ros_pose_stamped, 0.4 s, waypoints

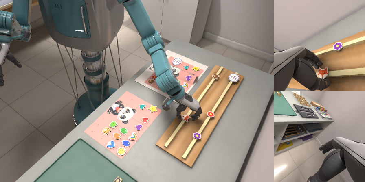R 457 -121 171, 0 0 -100, 100 0 0, 96, tips 15 -12 123, 21 106 124, 4 106 125. L 335 636 34, 0 0 -100, 24 -97 0, 43, tips 15 -18 124, 21 -76 126, 4 -76 126. Base. Camera 915 604 781, -65 -22 -73, -32 95 0
right_pose: {position: {x: 0.4565, y: -0.1212, z: 0.1710}, orientation: {x: -0.707, y: -0.707, z: 0.000, w: 0.000}}
right_gripper: {position: 0.0960}
right_thumb: {thumb_x: 0.0150, thumb_y: -0.0120, thumb_z: 0.1231}
right_index: {index_x: 0.0212, index_y: 0.1056, index_z: 0.1243}
right_middle: {middle_x: 0.0040, middle_y: 0.1063, middle_z: 0.1253}
left_pose: {position: {x: 0.3348, y: 0.6364, z: 0.0344}, orientation: {x: -0.992, y: -0.123, z: 0.000, w: 0.000}}
left_gripper: {position: 0.0429}
left_thumb: {thumb_x: 0.0147, thumb_y: -0.0182, thumb_z: 0.1245}
left_index: {index_x: 0.0209, index_y: -0.0764, index_z: 0.1258}
left_middle: {middle_x: 0.0037, middle_y: -0.0759, middle_z: 0.1256}
base: {forward: 0.0000, left: 0.0000, turn_left: 0.000}

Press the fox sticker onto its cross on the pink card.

right_pose: {position: {x: 0.4567, y: -0.1212, z: 0.1708}, orientation: {x: -0.707, y: -0.707, z: 0.000, w: 0.000}}
left_pose: {position: {x: 0.3348, y: 0.6364, z: 0.0324}, orientation: {x: -0.993, y: -0.119, z: -0.002, w: 0.003}}
left_gripper: {position: 0.0408}
left_thumb: {thumb_x: 0.0147, thumb_y: -0.0208, thumb_z: 0.1245}
left_index: {index_x: 0.0208, index_y: -0.0733, index_z: 0.1258}
left_middle: {middle_x: 0.0037, middle_y: -0.0728, middle_z: 0.1256}
base: {forward: 0.0001, left: 0.0000, turn_left: 0.000}
